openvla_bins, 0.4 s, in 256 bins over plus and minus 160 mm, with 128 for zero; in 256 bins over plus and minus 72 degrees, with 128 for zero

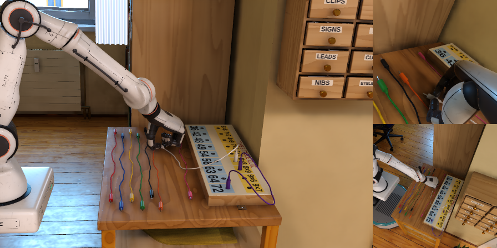R -90 91 1633, -16 85 50, 84 -15 52, 0, tips 24 53 154, 26 79 156, 9 61 100, -14 57 90, -30 56 81. Base. Camera 1438, 5 -94 -35

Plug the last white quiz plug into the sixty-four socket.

128 129 129 128 128 128 0 127 128 128 128 128 128 128 128 123 128 129 124 128 129 125 128 128 128
